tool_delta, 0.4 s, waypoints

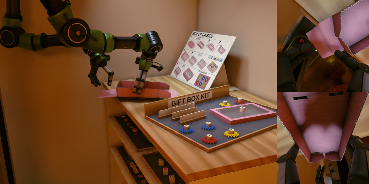R -12 357 1322, -32 95 4, -5 3 -100, 120, tips 0 -70 146, 12 67 148, -12 67 148. L -175 347 1331, 15 99 -3, 79 -14 -60, 59, tips 0 38 137, 12 -38 138, -12 -37 138. Base. Camera 413, -1 28 96, 100 3 0

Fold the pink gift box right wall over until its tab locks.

R536490486512500539485t500505502i500498501m500493502 L579500523479498496501t500500500i500500500m500500500 B500500500
